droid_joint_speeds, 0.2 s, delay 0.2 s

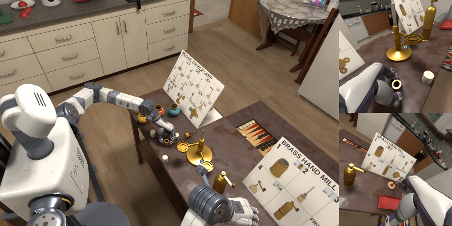R joints 78 48 -43 98 61 -99 34, 600 -291 311, 0 0 -100, 100 0 0, 96, tips 15 -12 123, 21 106 124, 4 106 125, -13 107 122, -28 104 102. L joints 25 64 -38 110 75 -45 26, 506 238 27, -10 -45 -89, -97 23 0, 22, tips 15 -28 124, 24 -64 125, 6 -65 125, -10 -41 64, -21 -40 57. Torso joints 584. Base. Camera 360 -503 1044, 15 68 -72, 98 -21 0

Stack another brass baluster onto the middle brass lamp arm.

[0.00, 0.00, 0.00, 0.01, 0.00, 0.00, 0.00, 0.00, 0.000, 0.000, 0.000, 0.000, 0.000, 0.000, 0.000, 0.000, 0.000, 0.000, 0.000, 0.000, 0.000, 0.000, 0.000, 0.15, 0.08, 0.08, 0.14, 0.08, -0.19, 0.13, 0.93, 0.000, -0.005, -0.004, 0.000, 0.000, 0.000, 0.000, 0.000, 0.000, 0.000, 0.000, -0.006, -0.002, 0.000, -0.006, 0.000, 0.000, 0.000, 0.00]
